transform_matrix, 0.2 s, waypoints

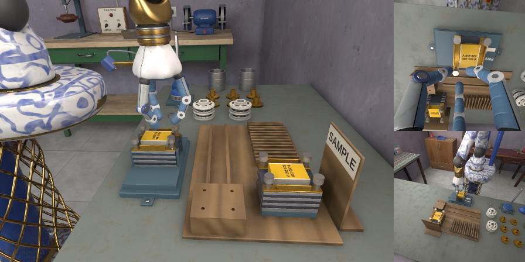R 423 -106 133, 0 0 -100, 44 90 0, 31, tips 0 -23 147, 20 11 146, -20 12 146. Base. Camera 541 -579 355, -9 88 -47, 100 8 -3
matrix: -0.898 0.440 -0.001 0.423 0.440 0.898 0.003 -0.106 0.002 0.002 -1.000 0.133; gripper: 0.031; thumb: 0.000 -0.023 0.147; index: 0.020 0.011 0.146; middle: -0.020 0.012 0.146
base: 0.000 0.000 0.000

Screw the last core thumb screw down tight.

matrix: -0.952 -0.307 0.003 0.434 -0.307 0.952 0.003 -0.115 -0.004 0.002 -1.000 0.119; gripper: 0.032; middle: -0.020 0.012 0.147
